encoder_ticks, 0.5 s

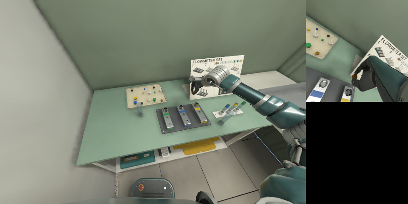R joints 70 60 -73 98 -122 61 -141, 615 -256 1010, 1 0 -100, 100 6 1, 5, tips 15 32 124, 15 60 126, 7 44 65, -10 41 58, -22 41 52. Torso joints 761. Base. Camera 131 -3 1477, 64 1 -77, 2 -100 0
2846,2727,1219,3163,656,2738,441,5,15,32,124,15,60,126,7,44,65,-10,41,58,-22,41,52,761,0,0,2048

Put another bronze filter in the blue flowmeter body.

2802,2740,1198,3235,710,2649,285,0,16,40,122,16,53,123,7,44,65,-10,41,58,-21,40,53,761,0,0,2048
